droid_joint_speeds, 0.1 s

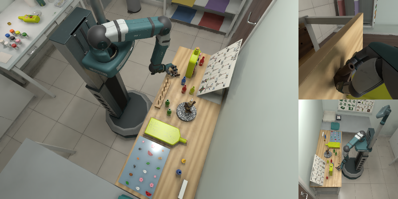R joints -46 94 102 -71 -58, 383 309 21, 70 -1 -72, 1 100 0, 26, tips 15 26 124, 21 67 125, 4 66 125. Torso joints 858. Base. Camera 550 -421 1163, -21 35 -91, 91 41 -6

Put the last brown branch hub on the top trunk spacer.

[0.01, -0.30, 0.35, -0.05, -0.01, 0.90, 0.000, 0.000, 0.000, 0.000, 0.000, 0.000, 0.000, 0.000, 0.000, 0.000, 0.000, 0.000, 0.00]
